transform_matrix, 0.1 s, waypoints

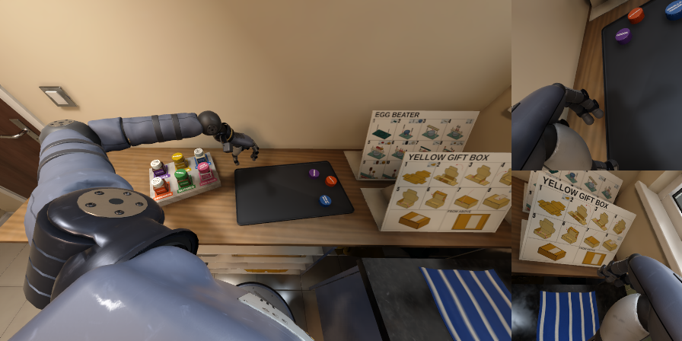R 379 -381 370, 0 0 -100, 100 0 0, 96, tips 15 -12 123, 21 106 124, 4 106 125, -13 107 122, -28 104 102. L 486 339 131, 0 0 -100, -87 49 0, 54, tips 15 -12 125, 24 -81 125, 6 -81 126, -10 -40 64, -22 -39 59. Base. Head 34 50. Camera 114 43 634, 53 35 -77, 55 -83 0
right matrix: 0.000 1.000 0.000 0.379 1.000 0.000 -0.001 -0.381 -0.001 0.000 -1.000 0.370; gripper: 0.096; thumb: 0.015 -0.012 0.123; index: 0.021 0.106 0.124; middle: 0.004 0.106 0.125; ring: -0.013 0.107 0.122; little: -0.028 0.104 0.102
left matrix: -0.493 -0.870 -0.005 0.486 -0.870 0.493 -0.003 0.339 0.005 0.003 -1.000 0.131; gripper: 0.054; thumb: 0.015 -0.012 0.125; index: 0.024 -0.081 0.125; middle: 0.006 -0.081 0.126; ring: -0.010 -0.040 0.064; little: -0.022 -0.039 0.059
base: 0.000 0.000 0.000
head: 0.585 0.879

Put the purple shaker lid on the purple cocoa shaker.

right matrix: 0.000 1.000 0.001 0.378 1.000 0.000 0.000 -0.382 0.000 0.001 -1.000 0.370
left matrix: -0.158 -0.987 0.000 0.559 -0.987 0.158 -0.004 0.241 0.003 -0.001 -1.000 0.105; gripper: 0.055; thumb: 0.016 -0.012 0.125; ring: -0.010 -0.040 0.065; little: -0.021 -0.039 0.059
head: 0.571 0.879
